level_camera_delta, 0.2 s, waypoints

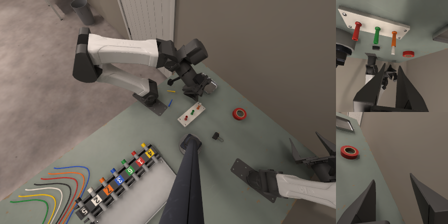R 520 492 84, 0 28 96, 73 -66 19, 75. L 133 510 269, 63 64 -44, 63 -9 77, 28. Camera 619, 0 93 36, 100 0 0

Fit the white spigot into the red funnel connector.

L510525497495499506496
